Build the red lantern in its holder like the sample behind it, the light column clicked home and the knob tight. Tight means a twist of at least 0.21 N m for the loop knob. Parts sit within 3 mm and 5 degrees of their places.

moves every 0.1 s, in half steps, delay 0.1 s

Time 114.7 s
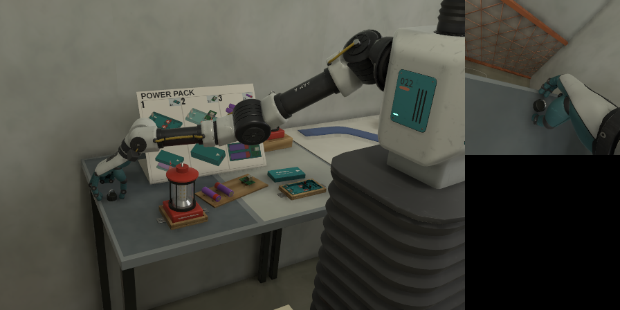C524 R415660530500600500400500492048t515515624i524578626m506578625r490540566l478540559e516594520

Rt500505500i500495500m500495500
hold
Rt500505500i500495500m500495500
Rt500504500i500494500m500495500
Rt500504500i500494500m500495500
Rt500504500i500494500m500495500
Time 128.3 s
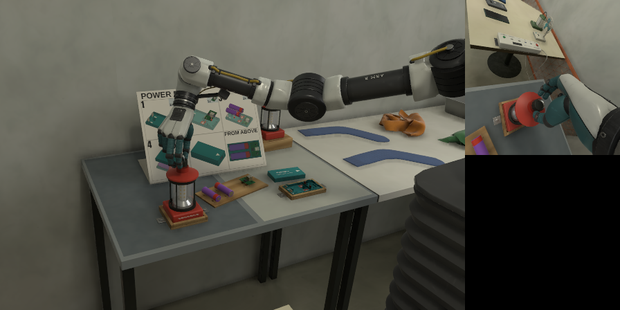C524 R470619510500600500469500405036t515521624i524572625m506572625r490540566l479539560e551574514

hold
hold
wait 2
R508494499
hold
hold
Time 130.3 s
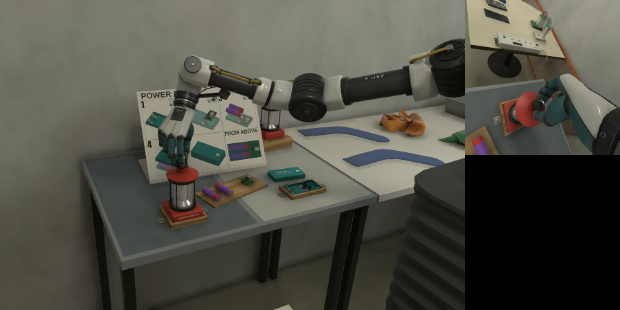C524 R470619510500600500468500405023t515523625i524562625m507561626r490540566l479539560e552574514

Rt501513497i499494498m499495498
R506496499500512502500i499493498m499493497r500500497l501501497
R504496500500528502500i499493498r500500497
R504496502502550500500l501500498
R504496502500568500500m500494498r500500497l500500498
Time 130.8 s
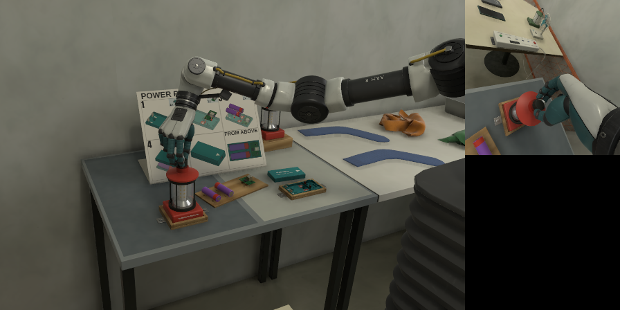C524 R470619510500600500461500408020t515526624i524562625m506562625r490540562l479540556e555577518

R506496499500580500500
R506496497500584502500r500500497l500500498
R503496496500586502500
R503496496498588500500r500501498l500501498
R504496498498592500500
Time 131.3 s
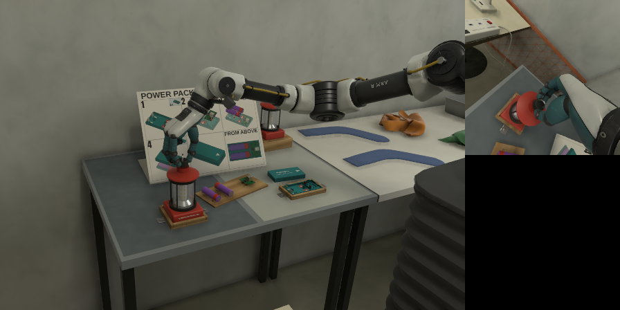C524 R470619511500600501414500448020t514526624i524561625m506562625r490540558l479539553e569582534

R502496498500596500500
R502496498502600500500r499501499l500501499
R502496498502606500500
R502496498502610500500
R502496498502612500500t503512497r500501499
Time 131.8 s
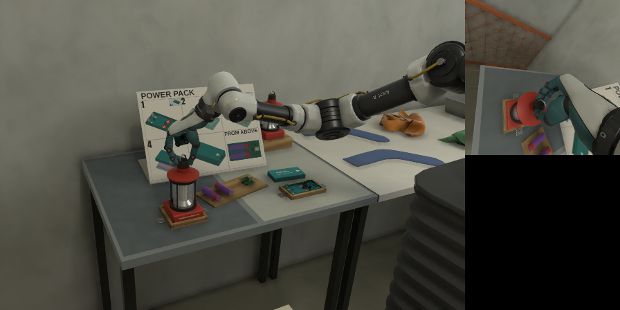C524 R471619511500600499403500526020t514526624i524561625m506562625r490542557l478541551e570594524

R502496496502612498500
R503496496502612498500
R503496496502610498500
R503496496502604498500
R503496494500594498500
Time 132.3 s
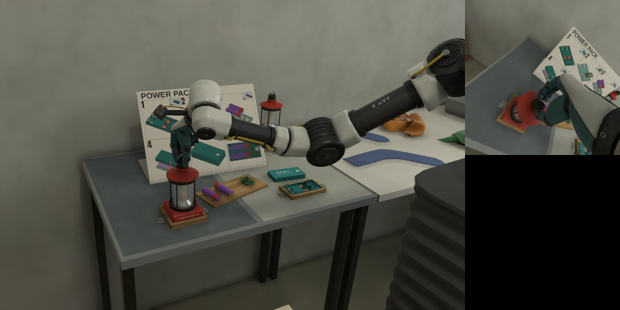C524 R470619511499600500461500592020t514526624i524561625m506562625r490542556l478541551e558596494

R505496493500580498500
R505496495500560498500
R505496495500540498500
R503496496500522498500
hold
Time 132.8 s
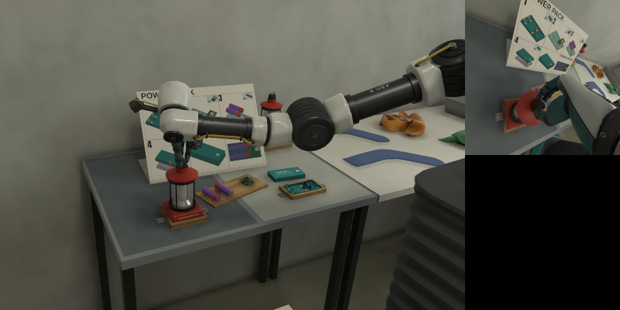C524 R470619511500600500521500598020t514526624i524561625m506562625r490542556l478541551e546578481

R505496495
hold
hold
Rt502511498r500501500
R504496498500496500500t501505499i499497499m500497499
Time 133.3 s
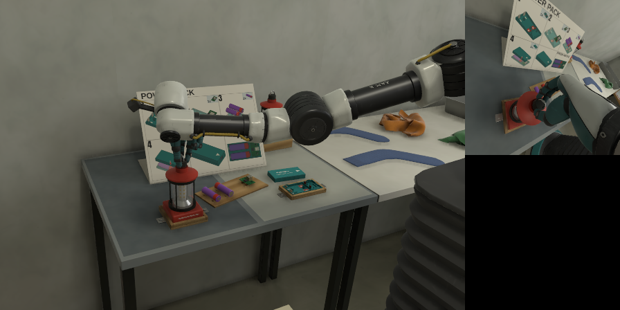C524 R470619511500600500524500597020t515526624i524561625m506562625r490542556l478541551e545576479

R504496498500492500500t500499500i500501500m500501500r500499500
R506496497500478500500t500498500i500502500m500502500r500499500
R506496497500462500500t500496500i500504500m500504500
R504498500500440500500t500493500i500509500m500509500r500499502l500499501
R502496500498424500500t500497500i500510499m500510500r500499504l500499503
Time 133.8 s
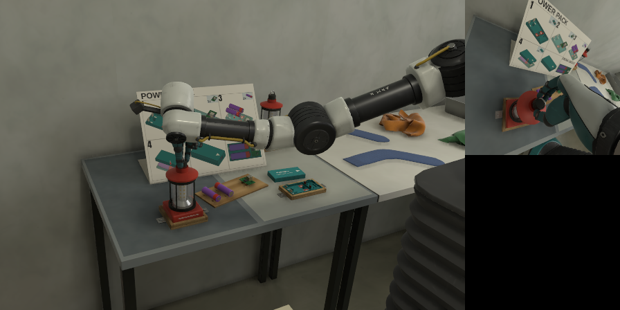C524 R471619510500600500507499600027t515524624i524566626m506566625r490542556l478541551e548583482

R504496500500410500500i500507500l501498507
R504494502500400502500i500501500m500502500r500499506
R504496500500392502500m500499500r500499505l500500503
R504494500498388500500r500500504l500500502
R502494498498390500500r500500502l500500502
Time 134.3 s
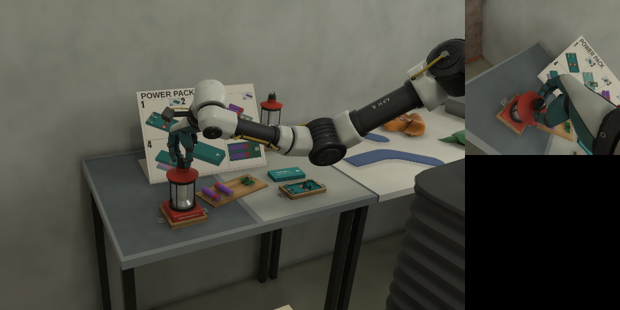C524 R471620510500600501433500574036t515521624i524572626m506573625r490540564l478539557e561598501

R502494498498390500500r500500502
R502496498498390500500
R502494500498388500500
R502494500498394500500
R500492502498406500500
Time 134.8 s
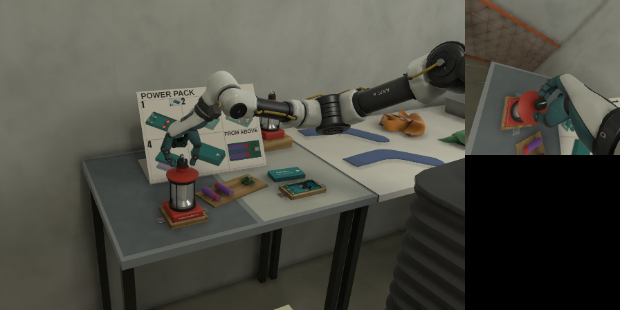C524 R471620510501600501400501491036t515521624i524572626m506572625r490540566l479539559e571590529

R500494500498412500500
R498494502498414500500
R500496502498414500500
R500496500498416500500
R502496498498422500500
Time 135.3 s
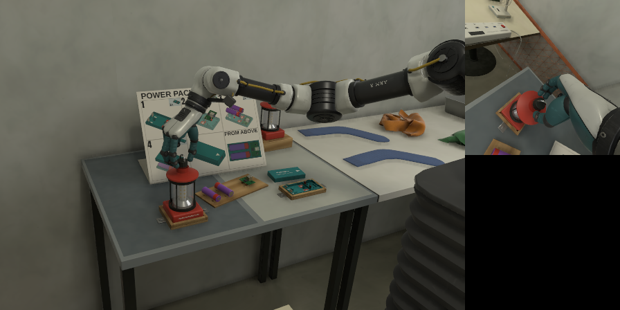C524 R471620511501600501432501427036t515521624i524572626m506572625r490540566l479539559e566582530

R503496496498432500500
R505496495500452500500
R506494497502470502500
hold
hold
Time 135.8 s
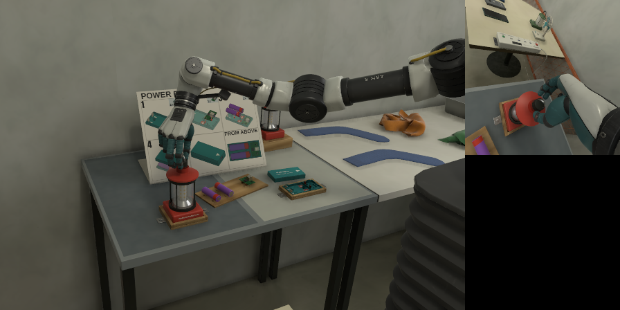C524 R470619510500600500469500405036t515521624i524572626m506572625r490540566l479539559e552575515

R506496499500500500500
hold
hold
Rt500505500i500495500m500495500
hold
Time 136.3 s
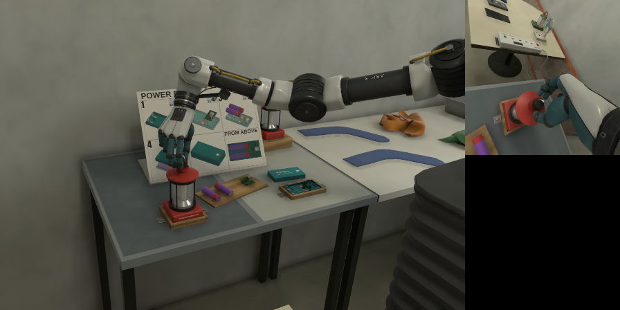C524 R470619510500600500469500405036t515521624i524572626m506572625r490540566l479539559e552574514

Rt500505500i500494500m500495500
Rt500504500i500494500m500495500
Rt500499500i500494500m500495500
Ri500494500m500495500
Ri500499500m500495500
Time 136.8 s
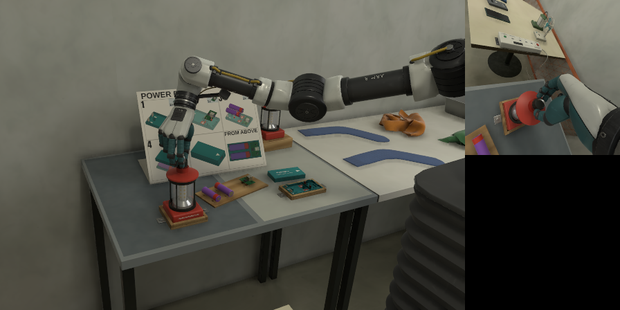C524 R470619510500600500469500405024t515525625i524564626m506564625r490540566l479539559e552574514

Rm500495500
Rm500495500
Rt501505499i499495499m500498499
Rt501510498i499492498m500497498r500500498l500500498
Rt501512497i499492498m500496497r500500497l501500497
R506496499500502500500t500509498i499494498m500497498
R506494499500516500500r500500497l501501497
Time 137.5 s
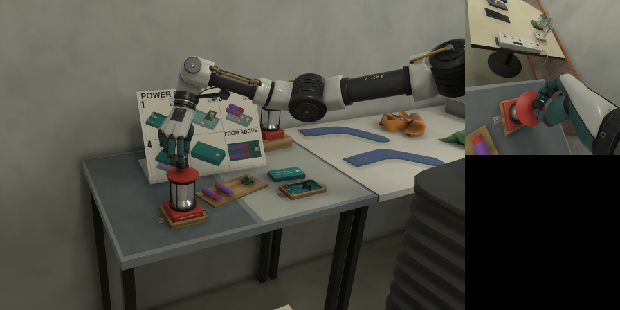C524 R470620510500600500469500405021t515526624i524562626m506560625r490540564l479539557e552574514

R506494499500534500500r500500497
R506494501502556500500l500500498
R506494501500572500500t502509499r500500497l500500498
R506494499500580502500t503510498i499494498m500496498l500500498
R504496498498584502500t503511498i499493498m500495498r500501497l500501498
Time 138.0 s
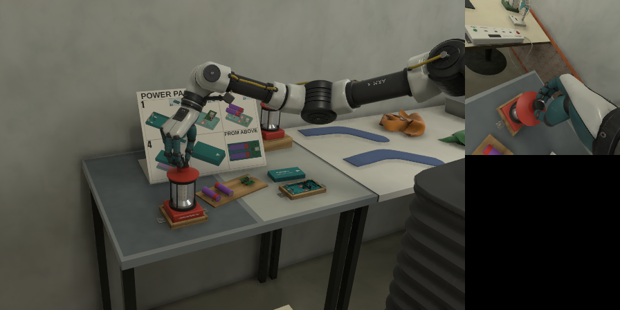C524 R471619511501600501435501424021t513526624i524562626m506561625r491540560l479540554e562581526

R503496496498586502500l500501498
R503496496498590500500t504511497
R503496496500592500500i498493498r499501499l500501499
R502496498502596500500r499501499l500501499
R502496498502602500500
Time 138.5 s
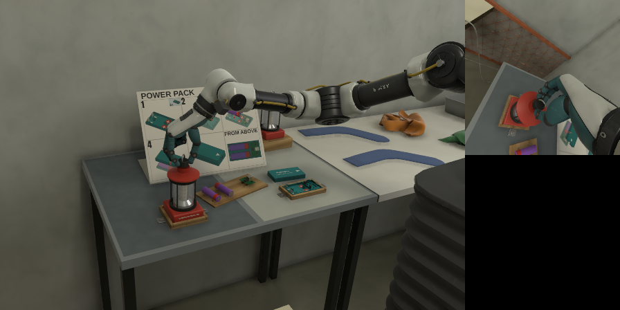C524 R471619510500600499401500486020t514526624i524562626m506561625r490541557l478541552e572585534

R502496498502610500500
R502496498502610500500r500501499
R502496496502612500500
R502496496502612500500
R502496496502612500500
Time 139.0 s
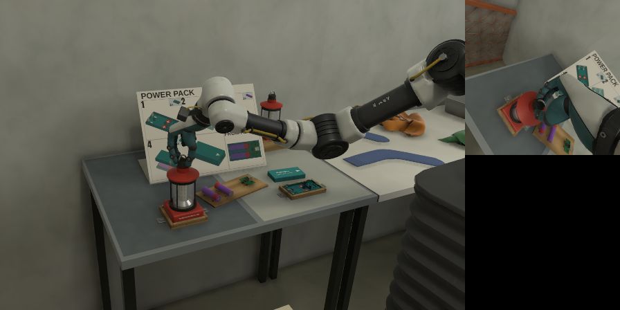C524 R471620511500600499427500568020t515526624i524561626m506561625r490542556l478542551e566599510

R503496496502612498500
R503496494502604498500
R503496494500592498500
R503496494500576500500
R505496495500558500500
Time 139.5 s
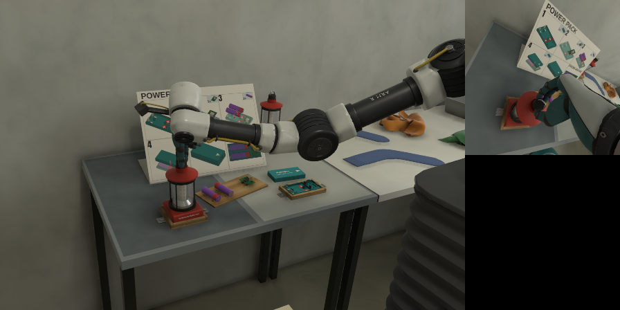C524 R470620511500600500502500600020t515526624i524562626m506561625r490542556l478542551e551588486

R505496495502538498500
R505496495500518498500
hold
hold
R503494496500498500500t502509498i499493498m500497499r500501500
R503494496500492500500t501504499i499497499m500499499
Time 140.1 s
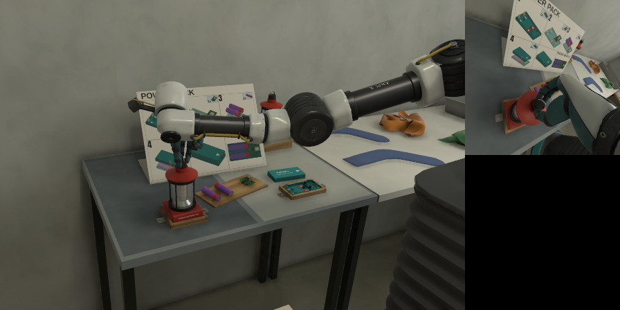C524 R471620511500600500524500597020t515526624i524562626m506561625r490542556l478542551e545576480

R503496496500478500500t500499500i500501500m500501500r500499500
R506496497500460500500t500497500i500503500m500503500r500499500
R504496500500440500500t499495500i500504500m500504500
R504496500498424500500t499493500i500509499m500510500r500500503l500499503
R502496500498410500500t500497500i499508499m500511500r500499504
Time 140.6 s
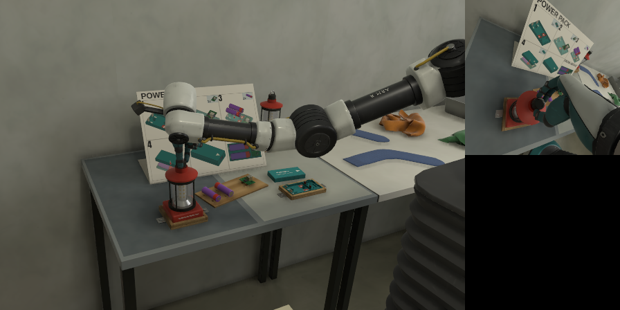C524 R471619510500600500501500600026t515524624i524566626m506564625r490542556l478542551e550587484

R504496500500400500500t500500501i499505500r500497505l501498506
R504496500500392500500t500502500m500502500r500499506l500499503
R504496500500388500500i500499500m500498500l500500503
R502494500500390500500t500501500r500501503l500500502
R502494500498390500500r500500502
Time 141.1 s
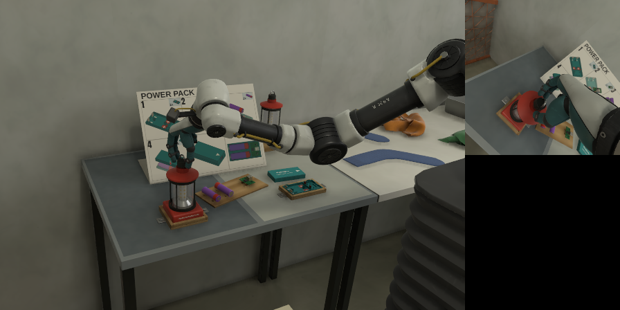C524 R471620510501600500427500568036t515522624i523572626m506573625r490540564l478540556e564599506

R502494500498390500500r500500502
R502494500498390500500l500500501
R502494500496396500500
R502494500496402500500
R500494500496410500500l501499501
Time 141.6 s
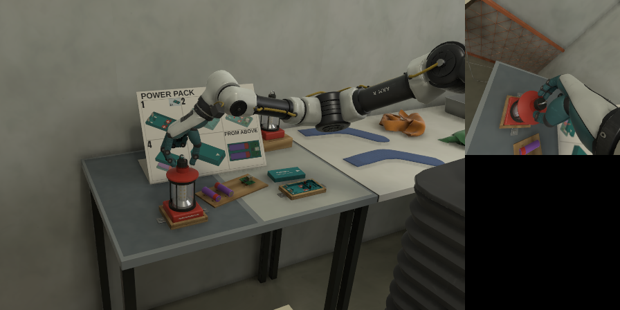C524 R471620510501600501401501484035t515522624i524572625m506572625r490540566l478540559e571587532

R498494502498414500500
R498494502498416500500
R500496500498420500500
R502496500500422502500
R503496496500432502500
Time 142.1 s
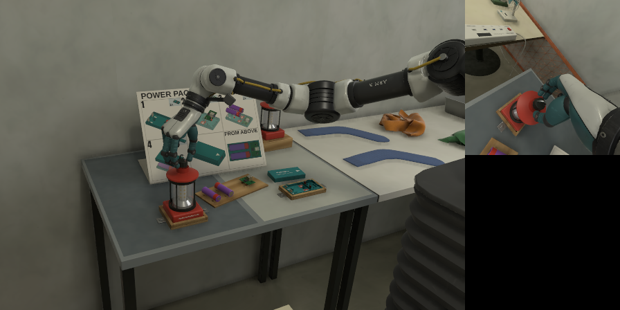C524 R470619511501600500437501423035t515522624i524572625m506572625r490540566l479539559e563581527

R505496495500450500500
R507494495500472500500
R508494497500488500500
hold
hold
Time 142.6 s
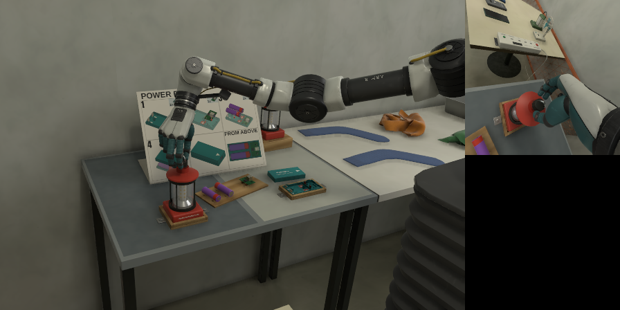C524 R470619510500600500469500405035t515522624i524572625m506572625r490540566l479539559e552575515

hold
Rt500505500i500496500m500496500
hold
Rt500505500i500496500m500496500
Rt500500499i500496500m500496500
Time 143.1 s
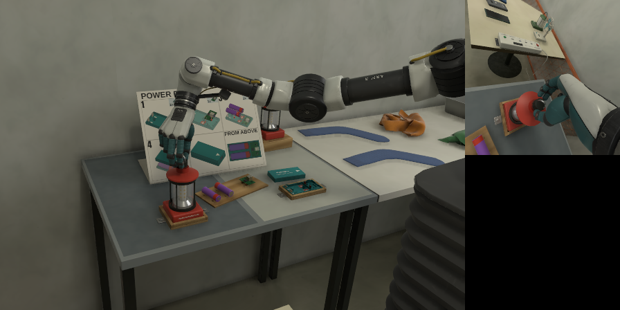C524 R470619510500600500469500405029t515525625i524568625m506568625r490540566l479539559e552575515

Rt500499499i500496500m500496500
Rt500499500i500496500m500496500
Ri500496500m500496500
Rt500499500i500496500m500496500
Ri500495500m500496500
Rt500502500i500499500m501500500
Rt501507499i499498499m500499499r500500499
Rt501512498i499497498m500497498r500500497l500500498
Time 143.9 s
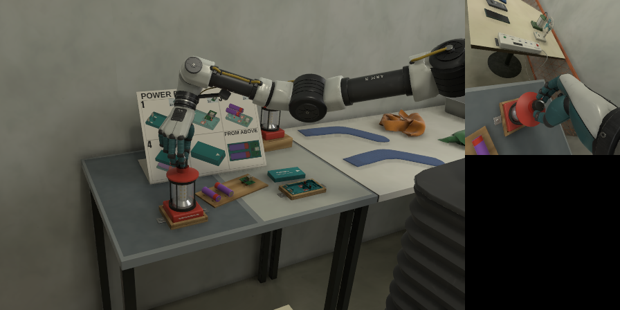C524 R470619510500600500469500405024t515523624i524562626m506562625r490540566l479539559e552575515

R506496499502502500500t501513497i499495498m500495498
R504496500502516500500i499494498m500495498r500500497l501500497
R504496500500534500500r500500497l501501497
R506496501500556502500t501511498r500500497
R506494501500574502500r500500497l500500498
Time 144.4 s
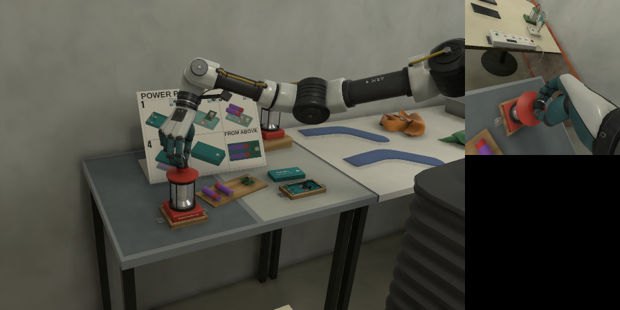C524 R470620510501600500456500410021t514526624i524562625m506562625r490540562l479540556e555577518

R506494499500584500500r500500497l500500498
R504496498498586500500
R503496496500588500500r500501497l500501498
R503496496500588502500
R503496496500592502500
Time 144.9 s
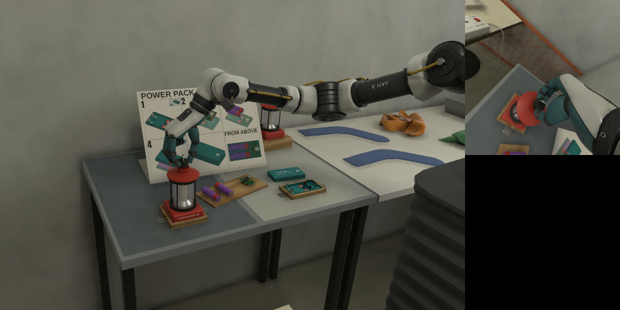C524 R471619510501600500409501459021t514526624i524562625m506562625r491541558l479540553e570582534

R502496498500598502500t503511497r499501499l500501499
R502496500500604500500
R502496500502608500500
R502496498502610498500t504511498r500501499l500501499
R502496496502610498500
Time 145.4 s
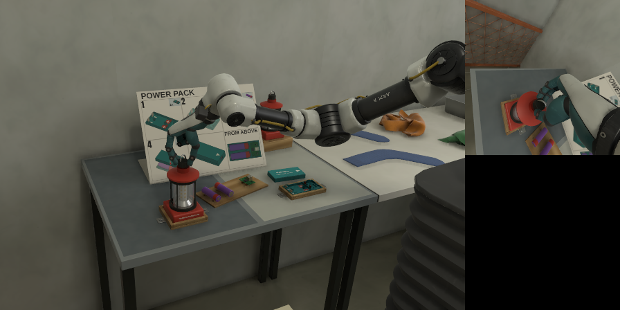C524 R471620511499600499408500540021t514526624i524562625m506562625r490542557l478541552e570595522

R502496496502610498500
R503496496502610498500
R503496496502612498500
R503496496502602498500
R503496496502588498500
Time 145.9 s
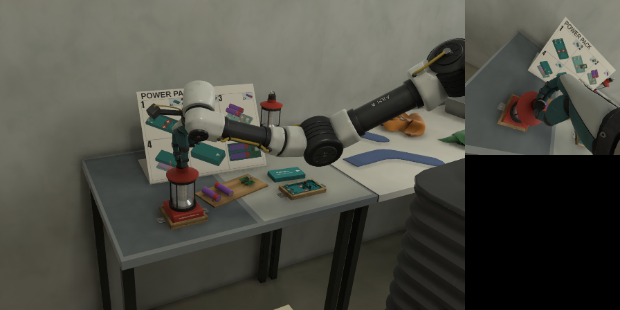C524 R470620511499600499475500597021t515526624i524562625m506562625r490542556l478542551e557595493

R505496495502574498500
R505496493500556498500
R505496493500534500500
R505496495500516500500
R505496495
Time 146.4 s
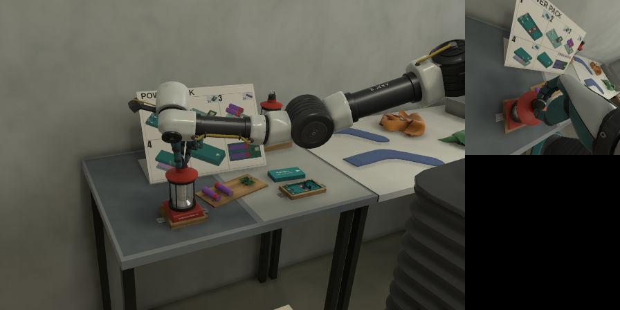C524 R470620511499600500523500597021t515527624i524563625m506562625r490542556l478542551e546578480

hold
hold
R505496495498496498500t501508498i499495499r500501500
R505496495498492498500t500503499i500498499m500498499
R505496495500478500500t500499500i500501500m500501500r500499500
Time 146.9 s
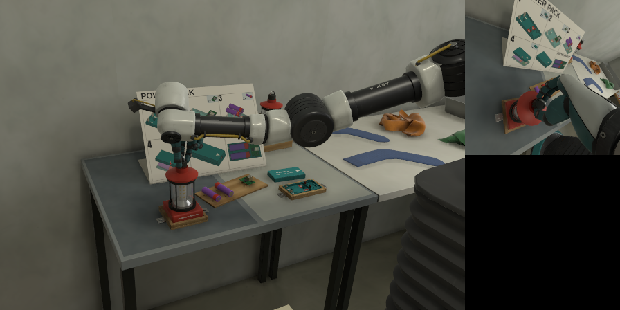C524 R471620510500600500523500597021t516527624i524563625m506562625r490543556l478542551e546577480

R504496498500462500500t500497500i500503500m500503500r500499500
R504496498500440500500t500495500i500504500m500505500
R504496500498424500500t500494500i500507500m500509500r500499502l500500502
R504498500500410500500t500497500m500509500r500499506l501498505
R502496502500398500500m500507500r500500505l501497505
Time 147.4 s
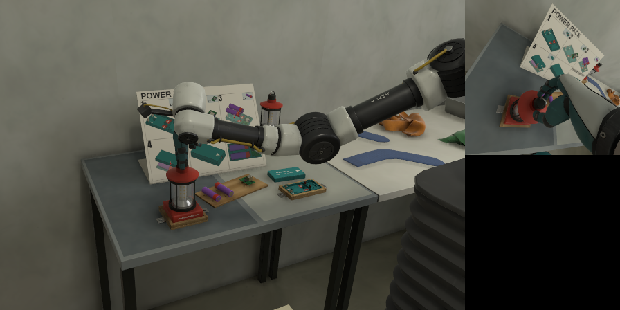C524 R471620510500600500480500598033t516521624i524570625m506570625r490541557l478542552e553591487

R502496500500392500500i500501500m500502500r500499504l500499504
R504494500500390500500m500499500r500500502l500500502
R504494500500388500500t499501500r500500502l500500502
R504494500498388500500r500500502
R502494498498390500500r500500502l500500502
